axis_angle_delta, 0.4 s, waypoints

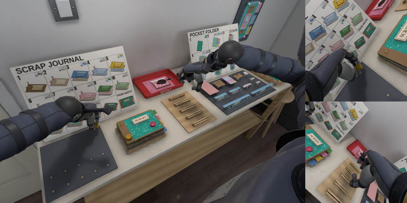R 488 -215 172, 0 0 -100, 97 26 -1, 24, tips 17 20 106, 17 74 108, 7 44 74, -10 40 66, -22 39 60. L 562 179 69, -1 0 -100, -91 42 1, 19, tips 15 -30 124, 23 -65 125, 7 -63 125, -10 -42 58, -22 -42 52. Base. Camera 106 206 598, 61 -39 -69, -50 -86 6

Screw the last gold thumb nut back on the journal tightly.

right position: 0.1 0.0 0.0; gripper: 2.4; index: 0.0 0.0 0.0; middle: 0.0 0.0 0.0; ring: 0.0 0.0 0.0; little: 0.1 0.0 0.0
left position: -1.2 -2.0 2.4; rotation: 0.01 -0.02 1.00 38.1; gripper: 0.3; thumb: 0.1 -0.8 -0.1; index: 0.0 0.6 -0.1; middle: -0.1 0.3 -0.1; ring: 0.0 0.0 -0.1; little: 0.1 0.0 -0.1
base: 0.0 0.0 0.0
